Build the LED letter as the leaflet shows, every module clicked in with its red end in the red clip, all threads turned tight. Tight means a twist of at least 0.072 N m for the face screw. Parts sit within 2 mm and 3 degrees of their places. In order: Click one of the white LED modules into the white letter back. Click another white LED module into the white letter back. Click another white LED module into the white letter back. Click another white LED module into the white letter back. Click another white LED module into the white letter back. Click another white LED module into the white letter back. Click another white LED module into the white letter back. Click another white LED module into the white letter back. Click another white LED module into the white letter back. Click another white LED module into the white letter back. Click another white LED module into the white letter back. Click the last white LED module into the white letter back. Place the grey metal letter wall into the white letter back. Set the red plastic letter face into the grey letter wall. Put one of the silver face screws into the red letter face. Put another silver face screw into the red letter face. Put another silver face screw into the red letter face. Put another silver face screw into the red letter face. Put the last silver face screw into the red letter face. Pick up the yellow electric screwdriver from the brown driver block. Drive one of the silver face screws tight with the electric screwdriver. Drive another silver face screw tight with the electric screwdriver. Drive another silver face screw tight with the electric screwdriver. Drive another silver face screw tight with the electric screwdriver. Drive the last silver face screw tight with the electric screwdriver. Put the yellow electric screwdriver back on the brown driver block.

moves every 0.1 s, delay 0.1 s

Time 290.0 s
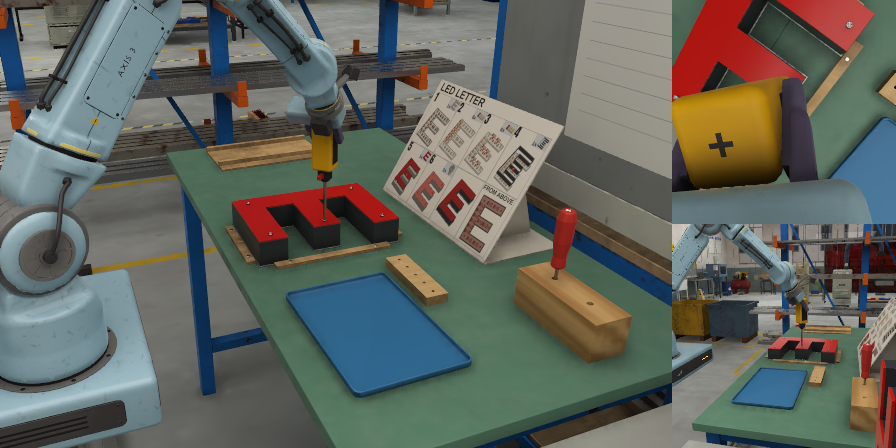C525 R503602556522580555593500462041e448512478

hold
hold
R500505500
hold
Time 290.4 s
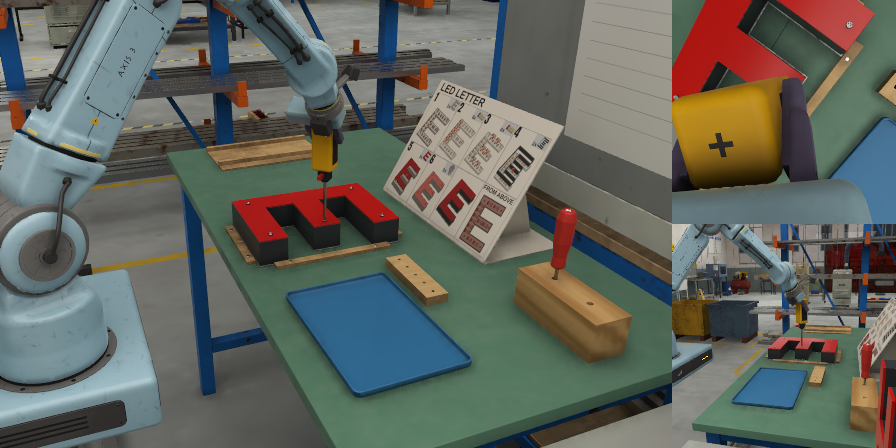C525 R503602556522580555593500462041e448512478

hold
hold
hold
hold
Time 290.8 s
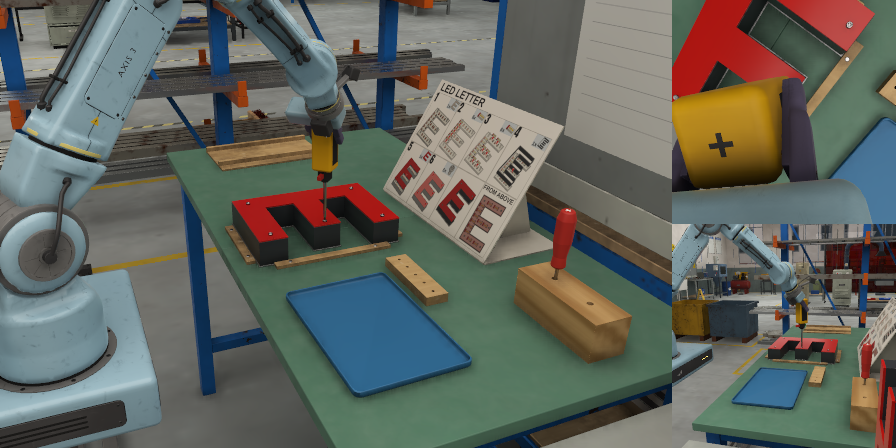C525 R503602556522580555593500462041e448512478

R500505501
hold
hold
hold
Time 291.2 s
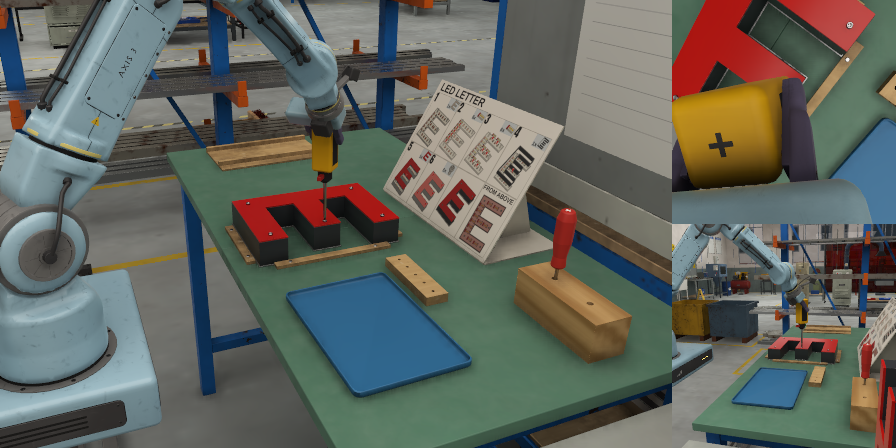C525 R503602556522580555593500463041e449512478

hold
R500505500
hold
hold
